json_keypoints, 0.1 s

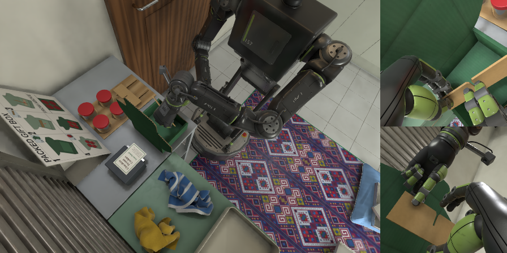R 472 -128 153, 95 -17 -24, 24 -4 97, 66, tips 15 6 125, 23 87 126, 6 88 126, -10 41 65, -22 40 59. L 512 -82 170, -28 7 -96, -94 16 29, 0, tips 15 -40 124, 24 -53 125, 7 -53 125, -10 -42 56, -22 -42 51. Base. Camera 732 170 872, -34 -22 -91, -71 69 10
{"right": {"points": [357.5, -107.4, 182.4, 461.8, -126.5, 111.6, 482.4, -129.6, 195.0], "thumb": [14.5, 6.2, 124.6], "index": [23.2, 86.8, 125.7], "middle": [6.0, 87.7, 125.6], "ring": [-9.7, 41.0, 64.7], "little": [-21.9, 40.1, 58.6]}, "left": {"points": [546.5, -91.2, 285.0, 503.0, -80.6, 173.3, 521.8, -83.8, 167.4], "thumb": [15.3, -39.8, 124.3], "index": [24.0, -52.9, 125.1], "middle": [7.1, -52.6, 125.4], "ring": [-10.4, -42.3, 56.0], "little": [-22.0, -42.0, 51.0]}, "base": [0.0, 0.0, 0.000]}

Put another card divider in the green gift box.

{"right": {"points": [347.2, -134.6, 192.5, 445.5, -151.4, 113.0, 473.1, -154.6, 194.8], "thumb": [14.6, 6.7, 124.6], "index": [23.2, 87.0, 125.7], "middle": [6.0, 87.9, 125.6], "ring": [-9.7, 40.0, 65.7], "little": [-20.8, 39.1, 59.3]}, "left": {"points": [545.0, -91.9, 284.9, 502.3, -80.7, 172.9, 521.2, -83.8, 167.2], "thumb": [17.0, -56.7, 117.8], "index": [21.6, -45.3, 122.3], "middle": [5.7, -43.1, 120.5], "ring": [-10.6, -42.6, 55.9], "little": [-21.3, -41.2, 51.6]}}
